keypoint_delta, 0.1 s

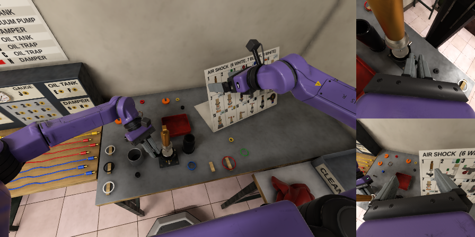R 157 363 440, -48 62 62, 79 0 61, 94. L -93 563 260, 50 71 -50, -70 -1 -71, 12. Base. Camera 651, 0 80 60, 100 0 0

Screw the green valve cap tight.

R499500500 L514501512476498488465498464 B500500500
